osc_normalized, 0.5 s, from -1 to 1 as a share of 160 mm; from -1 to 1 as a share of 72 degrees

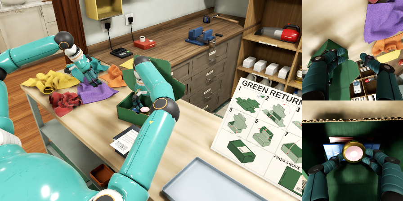R 640 10 909, 11 1 -99, -8 100 0, 47, tips 0 -30 145, 12 37 146, -12 31 146. L 573 232 1033, 43 -14 -89, 63 75 18, 35, tips 0 27 145, 12 -25 146, -12 -25 146. Base. Camera -128 -489 1555, 71 44 -55, 51 -86 -2

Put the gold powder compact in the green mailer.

[-0.002, 0.002, 0.012, 0.000, 0.000, 0.000, 0.45, 0.000, -0.184, 0.063, 0.000, 0.150, 0.027, 0.000, 0.163, 0.045, 0.116, -0.029, 0.020, 0.022, -0.017, -0.051, 0.45, 0.000, 0.000, 0.000, 0.000, 0.000, 0.000, 0.000, 0.000, 0.000, 0.000, 0.000, 0.000]
